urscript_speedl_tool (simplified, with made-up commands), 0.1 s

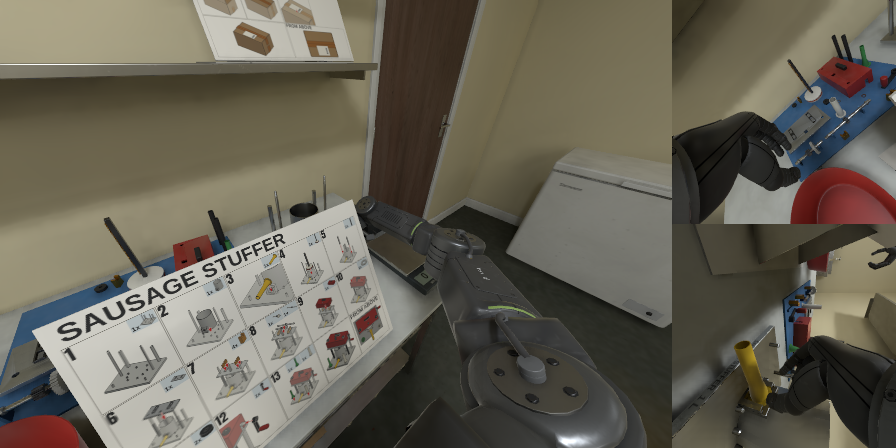R -46 501 622, -46 70 55, -76 0 -65, 16, tips 13 19 104, 13 60 105, 5 36 62, -8 34 55, -18 33 50. L -478 274 100, 0 100 0, 60 0 -80, 24, tips 13 -21 104, 18 -57 105, 3 -58 105, -10 -58 102, -23 -60 92. Base. Head -37 35. Camera 583, 0 58 82, 100 0 0

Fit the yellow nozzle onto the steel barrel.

right: speedl(in_tool([-0.082, 0.001, 0.020, 0.02, -0.21, -0.02]), a=5)
right: rq_move(220)
right: set_thumb([0.001, 0.019, 0.000])
right: set_index([0.000, -0.017, 0.000])
right: set_middle([0.000, 0.000, 0.000])
right: set_ring([0.000, 0.000, 0.000])
right: set_little([0.000, 0.000, 0.000])
left: speedl(in_tool([0.000, 0.000, 0.000, 0.00, 0.00, 0.00]), a=5)
left: rq_move(180)
left: set_thumb([0.000, 0.000, 0.000])
left: set_index([0.000, 0.000, 0.000])
left: set_middle([0.000, 0.000, 0.000])
left: set_ring([0.000, 0.000, 0.000])
left: set_little([0.000, 0.000, 0.000])
set_base([0.000, 0.000, 0.00])
set_head([0.00, 0.00])
